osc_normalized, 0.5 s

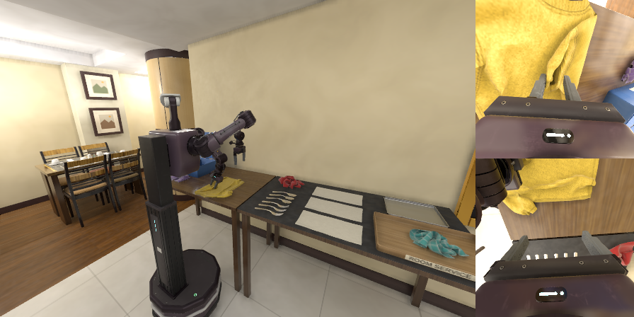R 489 -194 252, 0 0 -100, 100 1 0, 110. L 373 5 42, 0 44 -90, 0 90 44, 35. Base. Camera -664 -966 656, 80 55 -26, 56 -83 -3

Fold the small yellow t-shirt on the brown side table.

[-0.012, 0.031, 0.001, 0.000, 0.000, 0.000, -0.99, 0.100, -0.047, 0.253, -0.337, -0.037, 0.152, 0.03, 0.000, 0.000, 0.000]
